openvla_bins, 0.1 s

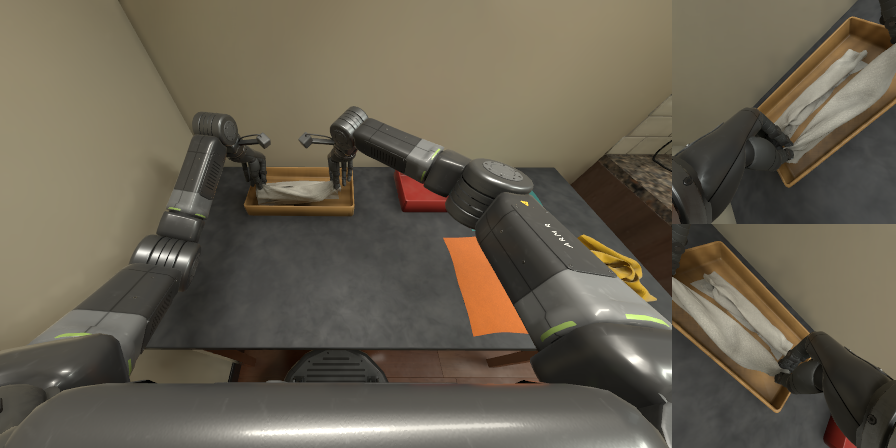R -1 -126 705, 0 78 63, -18 -62 77, 0, tips 15 41 125, 22 52 126, 7 49 126, -13 47 122, -28 49 109. L -237 -125 706, 0 78 63, -17 62 -77, 0, tips 15 -41 125, 21 -54 127, 3 -49 126, -13 -47 122, -27 -49 109. Base. Head 0 53. Camera 593, 0 -60 -80

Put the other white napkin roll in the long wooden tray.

128 129 133 130 128 128 0 128 128 128 128 128 128 128 128 128 128 128 128 128 128 128 128 128 133 130 128 128 0 128 128 128 128 128 128 128 128 128 128 128 128 128 128 128 128 128 128 128 128
